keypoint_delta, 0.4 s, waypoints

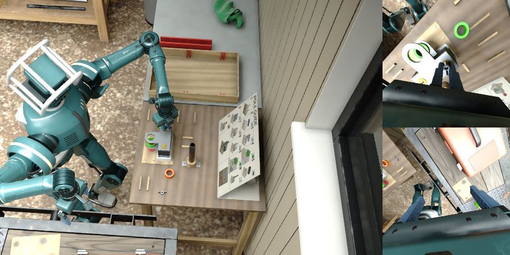R -345 1460 600, 0 100 0, -39 0 -92, 110. L -55 1740 1116, 0 100 0, 82 0 58, 15. Base. Camera 1871, 3 84 54, 100 -4 0

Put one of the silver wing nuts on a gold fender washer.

R500500500 L500502500498500480502500520 B500500500
